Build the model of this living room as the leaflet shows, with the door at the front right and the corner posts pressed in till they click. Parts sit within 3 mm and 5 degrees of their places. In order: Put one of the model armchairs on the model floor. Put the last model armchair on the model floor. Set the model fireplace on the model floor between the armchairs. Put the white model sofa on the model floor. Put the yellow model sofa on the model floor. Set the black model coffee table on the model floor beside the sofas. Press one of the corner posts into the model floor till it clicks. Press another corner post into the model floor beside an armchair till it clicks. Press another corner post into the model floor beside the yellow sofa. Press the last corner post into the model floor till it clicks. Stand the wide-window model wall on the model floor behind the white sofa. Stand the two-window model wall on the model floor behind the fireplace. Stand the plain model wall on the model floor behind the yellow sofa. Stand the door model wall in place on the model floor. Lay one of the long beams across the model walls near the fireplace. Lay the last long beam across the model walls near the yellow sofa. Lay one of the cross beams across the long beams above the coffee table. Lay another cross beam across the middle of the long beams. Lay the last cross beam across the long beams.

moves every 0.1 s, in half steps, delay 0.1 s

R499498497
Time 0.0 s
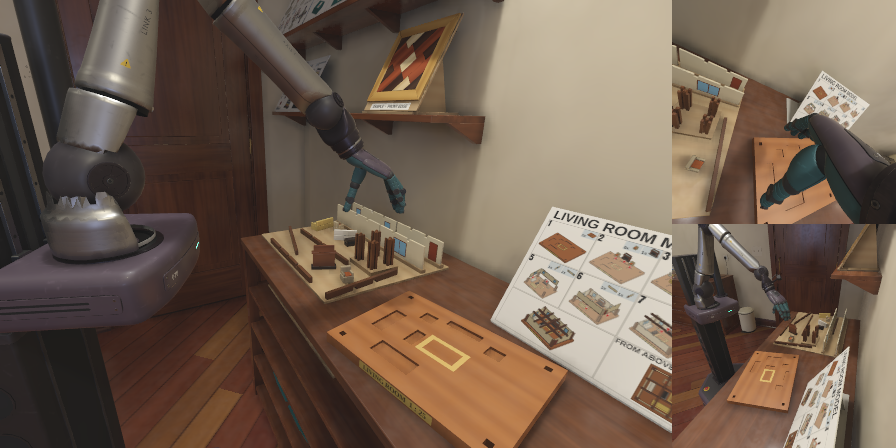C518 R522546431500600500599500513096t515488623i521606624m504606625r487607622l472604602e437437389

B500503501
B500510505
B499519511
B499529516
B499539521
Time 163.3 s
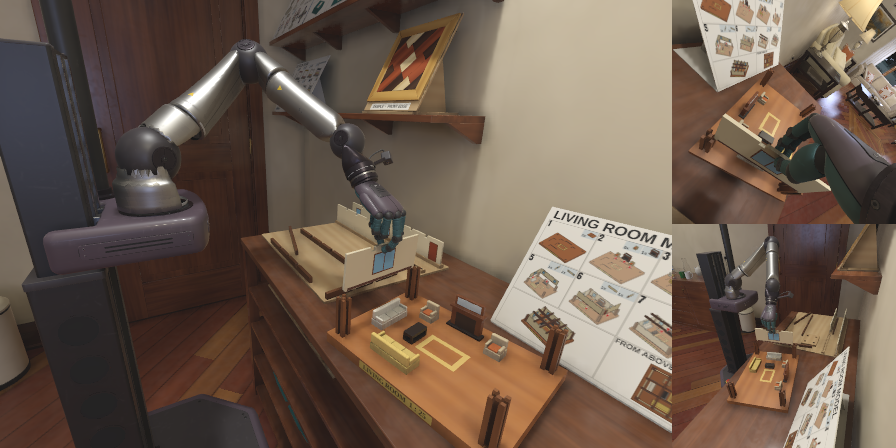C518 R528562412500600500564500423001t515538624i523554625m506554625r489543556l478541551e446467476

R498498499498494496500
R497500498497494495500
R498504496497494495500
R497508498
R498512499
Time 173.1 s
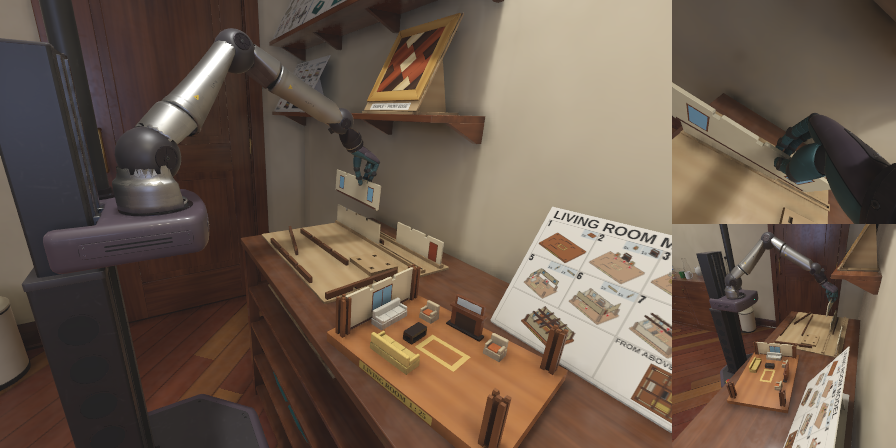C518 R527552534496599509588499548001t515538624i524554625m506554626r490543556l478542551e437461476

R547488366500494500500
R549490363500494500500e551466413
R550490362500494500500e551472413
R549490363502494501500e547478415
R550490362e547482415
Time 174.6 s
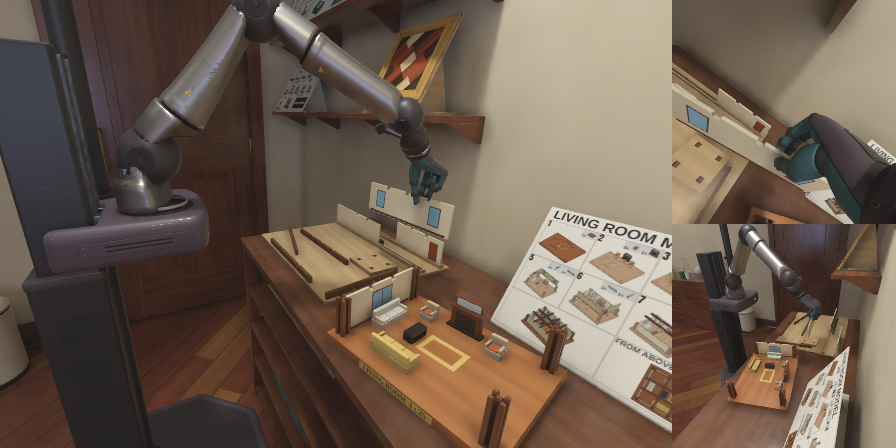C518 R556548457494599508583500556001t515538624i524554625m506554626r490543556l478542551e462452429

R550492362500494500500
R549492363
R549492363500496500500
R549492363500496500500
R549492363501494498500
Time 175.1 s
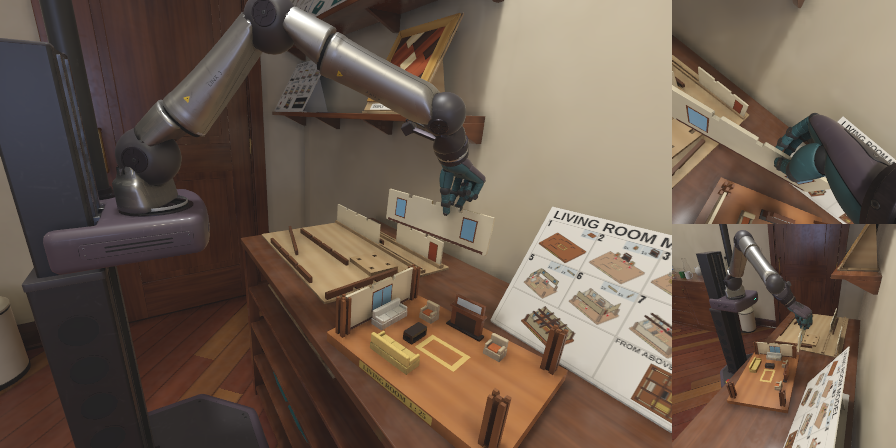C518 R568546428494599508580500560001t514538624i524554625m506554626r490543556l478542551e470458418

R549492363
R548492365500494500500
R544494377
R538500390500496500500
R528526415
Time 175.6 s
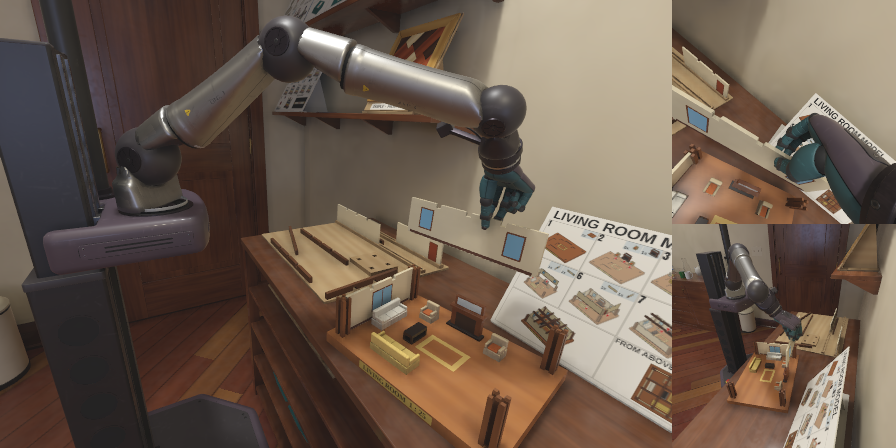C518 R578545402493599508578500562001t514538624i524554625m506554626r490543556l478542551e479471404

R520554439
R510572465
R505574481
R501560493
R498542499
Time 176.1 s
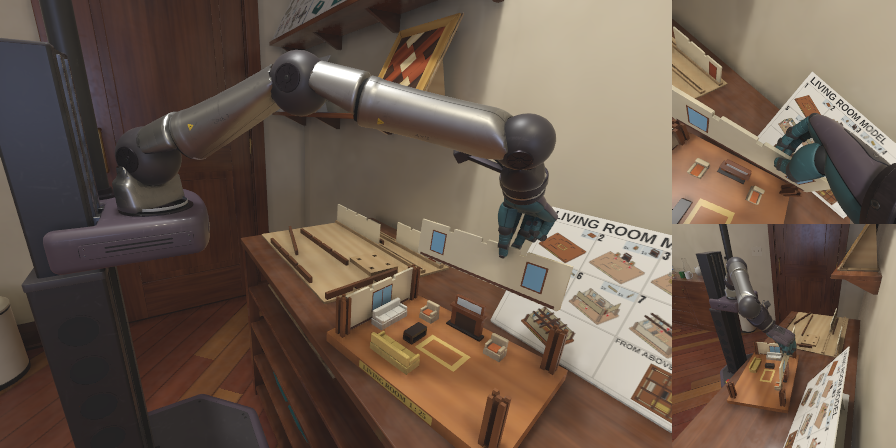C518 R582556392493599508578500563001t514538624i524554625m506554626r490543556l478542551e484485396

R497524500
hold
hold
hold
hold
hold
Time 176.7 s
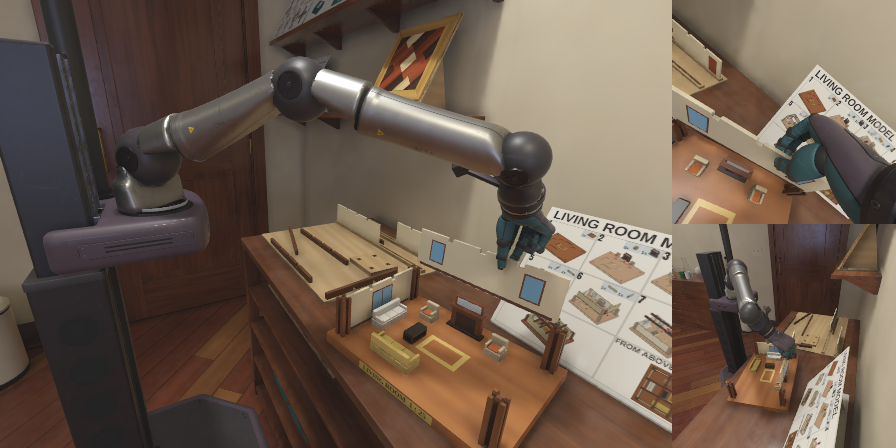C518 R582561391494599508578500563001t514538624i524554625m506554626r490543556l478542551e485487395

hold
R498498503
R496496505500498500500
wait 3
Rt500517493
hold
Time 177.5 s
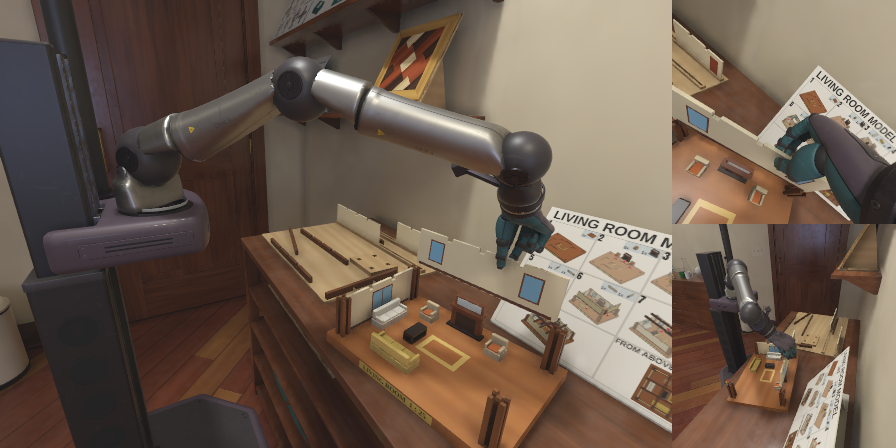C518 R582561392494599508577500564001t514538624i524554625m506554626r490543556l478542551e485487395

R497498500
hold
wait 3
R496504502502500494500e499494504
R493510502505500491500
R493516502
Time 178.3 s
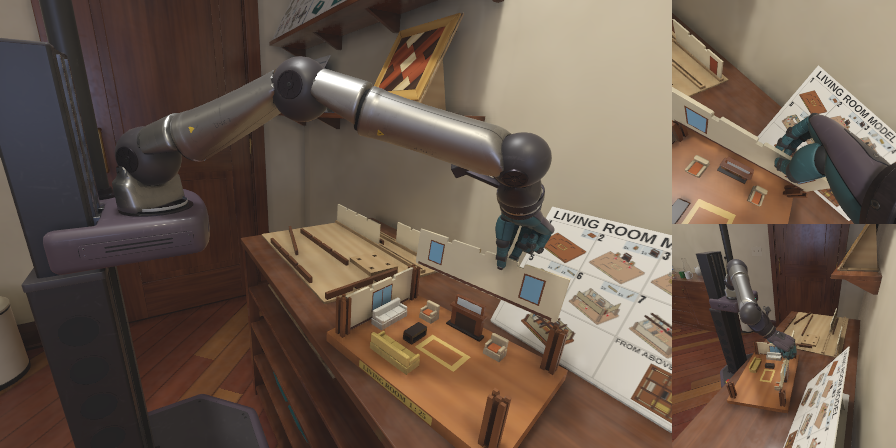C518 R582561392495599509577498564001t514538624i524554625m506554626r490543556l478542551e485487395

R496518502
R497518500
R497520500
R497518500
R497516500
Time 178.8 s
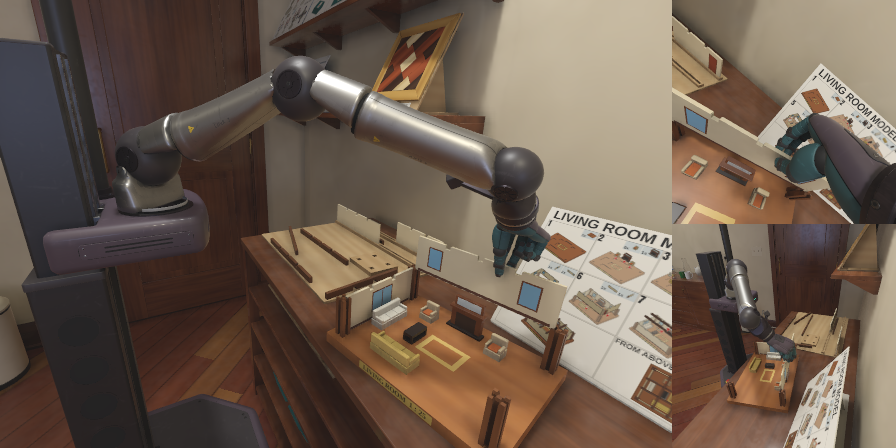C518 R581565392497599510577495564001t514538624i524554625m506554626r490543556l478542551e485487395

R497510500
hold
hold
hold
R497508500498500499500
R497520500
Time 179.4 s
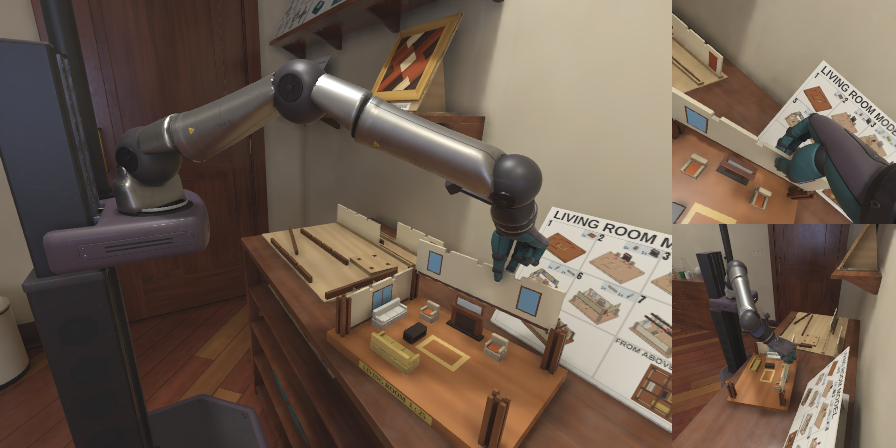C518 R581567392497599510577495564001t514538624i524554625m506554626r490543556l478542551e485488394

R496534502
R496542502
R497546500
R497548500
R497548500498500499500
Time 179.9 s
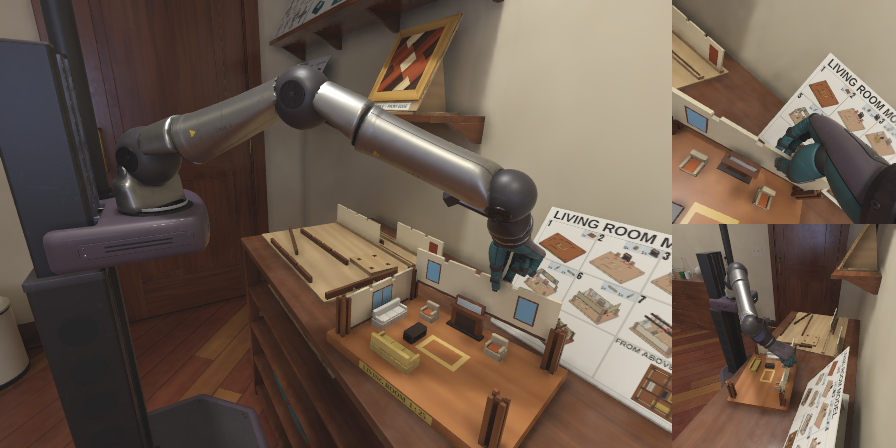C518 R581574392498600510577495564001t514538624i524554625m506554626r490543556l478542551e486491394

R497546500
R496540502
R497534500
R497526500
R497518500
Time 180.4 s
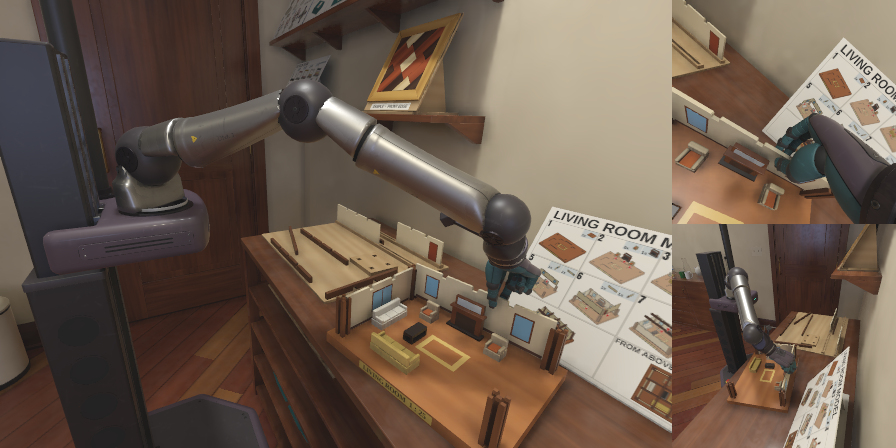C518 R581583392498600509577496564001t514538624i524554625m506554626r490543556l478542551e488496393

R497510500
hold
hold
Rt502517494
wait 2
Rt501509497i499495498m500496498
R497502500t499500500i500500501m500499500
Rt500498500i500502500m500502500
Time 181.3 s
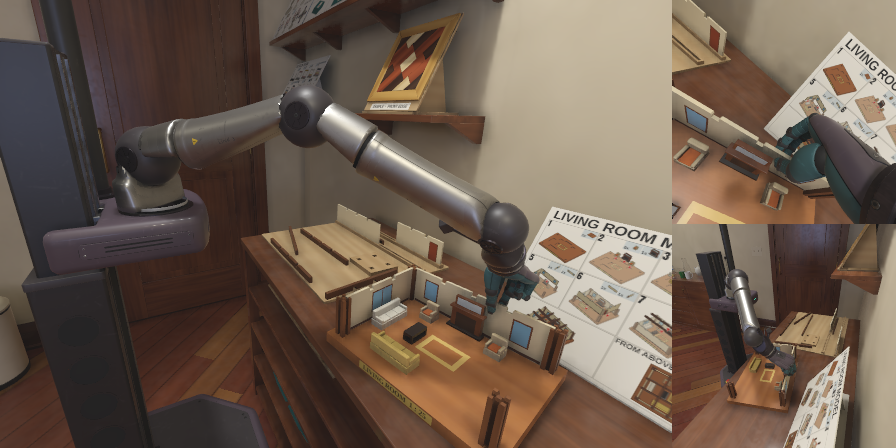C518 R581586392498600509577496564001t514538624i524554625m506554626r490543556l478542551e488497393

R497500500t500496500i500504500m500504500
R499486502t500494499i500507499m500509499r500499502l500499501
R498468503t501495500i500507500r501496503l501497503
R493444515498502499500t501497500i500504500m500504500r500499505l501498505
R487428533r500499503
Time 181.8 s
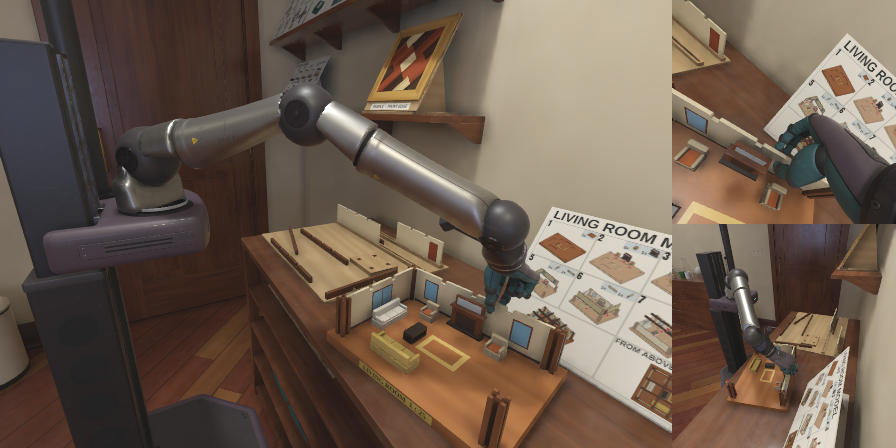C518 R581585392498600509577496564015t514532624i524561625m506562625r490542557l478540552e488497393

R475432564498502499500r500501505l500500502
R464450594498504499500l500500502e476406557
R456472621r500501503
R452488633497504500500r500500502
R448498637497504500500l501500502
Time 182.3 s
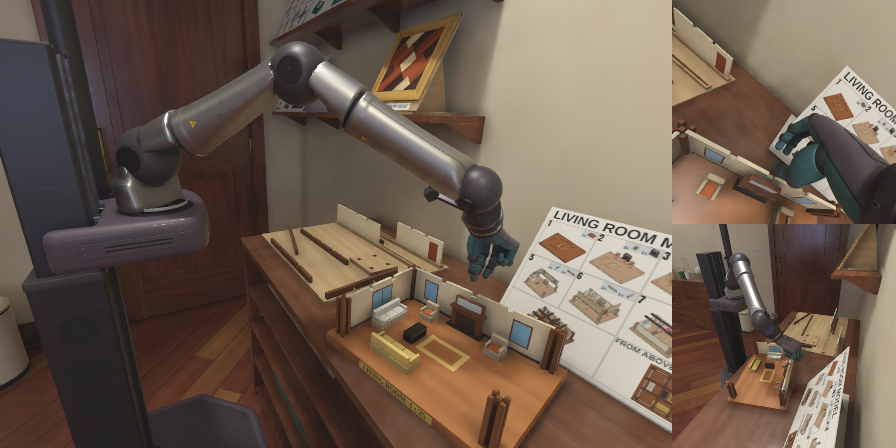C518 R576574407499600508578496562017t515531624i524562625m506563626r490542564l478539557e484481401

R447500639497504500500
R447502642497504500500r500499501
R448502640497506500500l500500501
R447502642r500499501e477462571
R448502640498506499500e476468573
